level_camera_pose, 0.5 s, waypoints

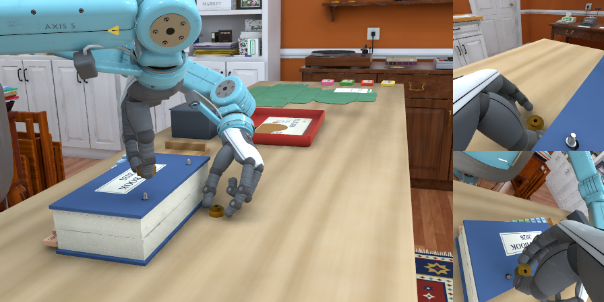R -114 189 608, 0 100 0, -35 0 94, 17, tips 15 30 124, 23 61 125, 6 64 125. L -18 291 718, -46 77 -45, -68 2 73, 23, tips 15 -21 124, 15 -73 126, 6 -43 74. Base. Camera 309, -1 27 96, 100 2 0
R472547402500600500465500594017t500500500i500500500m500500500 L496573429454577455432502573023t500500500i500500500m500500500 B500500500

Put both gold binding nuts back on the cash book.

R472547402500600500465500594002t500509497i500497500m500494498 L496574429454577455432502573021t500497500i500503500
